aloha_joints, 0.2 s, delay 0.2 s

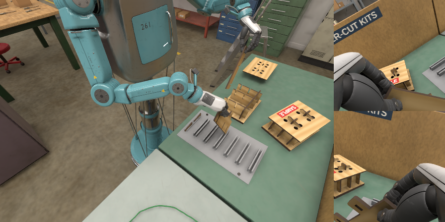R joints 16 13 -35 101 8 -50 51, 488 -22 1089, 20 51 -84, 98 -4 20, 0, tips 15 39 124, 21 54 125, 4 55 126. L joints 6 55 -4 127 53 -67 35, 419 281 1205, 8 -29 -95, -99 7 -11, 0, tips 15 -38 124, 20 -54 125, 5 -52 124. Torso joints 552. Base. Camera 622 -494 1587, -45 49 -74, 75 66 -2
[0.108, 0.962, -0.067, 2.220, 0.921, -1.175, 0.618, 0.00, 0.015, -0.038, 0.124, 0.020, -0.054, 0.125, 0.005, -0.052, 0.124, 0.281, 0.225, -0.612, 1.769, 0.138, -0.880, 0.891, 0.00, 0.015, 0.039, 0.124, 0.021, 0.054, 0.125, 0.004, 0.055, 0.126, 0.552, 0.000, 0.000, 0.000]

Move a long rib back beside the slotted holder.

[0.108, 0.962, -0.066, 2.220, 0.922, -1.175, 0.618, 0.00, 0.016, -0.057, 0.117, 0.020, -0.042, 0.120, 0.004, -0.045, 0.121, 0.343, 0.214, -0.608, 1.720, 0.210, -0.938, 0.879, 0.00, 0.016, 0.060, 0.115, 0.020, 0.040, 0.119, 0.005, 0.048, 0.122, 0.553, 0.000, 0.000, 0.000]
